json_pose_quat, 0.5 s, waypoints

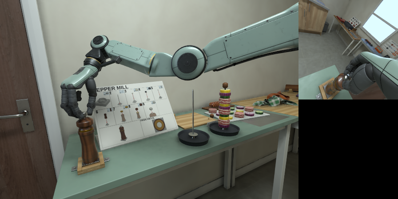R 810 134 201, 0 0 -100, 23 97 0, 18, tips 20 37 149, 31 74 150, 8 75 150, -14 48 77. Base. Camera 404 488 325, 40 -90 -19, -92 -39 -6
{"arm": {"position": [0.810, 0.134, 0.201], "rotation": [0.001, -0.116, -0.993, -0.001], "gripper": 0.018, "thumb": [0.020, 0.037, 0.149], "index": [0.031, 0.074, 0.150], "middle": [0.008, 0.075, 0.150], "ring": [-0.014, 0.048, 0.077]}, "base": [0.000, 0.000, 0.000]}

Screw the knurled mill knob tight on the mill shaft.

{"arm": {"position": [0.810, 0.134, 0.203], "rotation": [-0.001, -0.119, -0.993, 0.000], "gripper": 0.002, "thumb": [0.021, 0.044, 0.147], "index": [0.031, 0.070, 0.149], "middle": [0.008, 0.072, 0.149], "ring": [-0.014, 0.051, 0.070]}}
